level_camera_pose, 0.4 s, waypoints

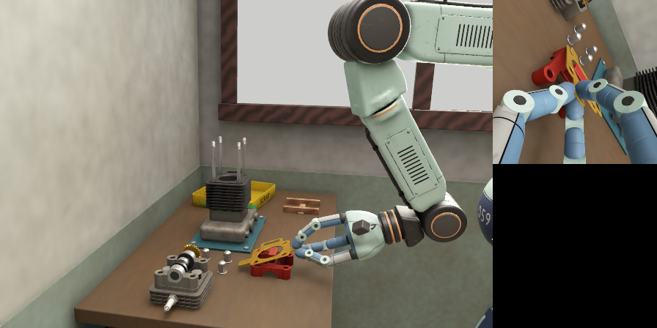R 106 360 773, -94 32 12, -5 -47 88, 0, tips 0 -7 146, 8 4 147, -6 3 146. Base. Camera 411, 0 25 97, 100 -1 0
R527590443406532512495453588000t500500500i500500500m500500500 B500500500

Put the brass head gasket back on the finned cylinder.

R520556448402512518509449586001t500511493i482490489m515492490
